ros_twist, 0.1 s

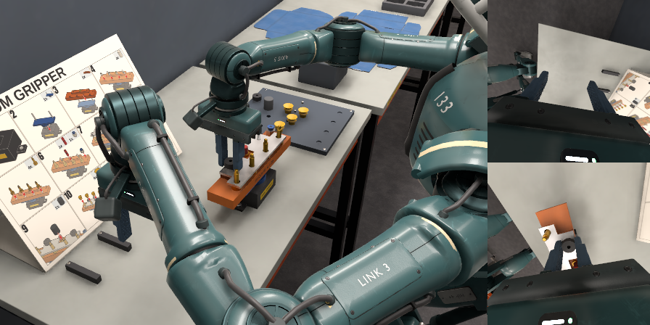R 471 58 100, 0 0 -100, 100 -9 0, 24. L 435 362 171, 1 1 -100, 100 -2 1, 76. Base. Camera 76 758 699, 37 -71 -60, -89 -46 0

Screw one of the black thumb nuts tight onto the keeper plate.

right_twist: {linear: {x: 0.000, y: 0.000, z: 0.000}, angular: {x: 0.00, y: 0.00, z: 0.00}}
right_gripper: {position: 0.039}
left_twist: {linear: {x: 0.000, y: 0.000, z: 0.000}, angular: {x: 0.00, y: 0.00, z: 0.00}}
left_gripper: {position: 0.076}
cmd_vel: {linear: {x: 0.000, y: 0.000}, angular: {z: 0.00}}
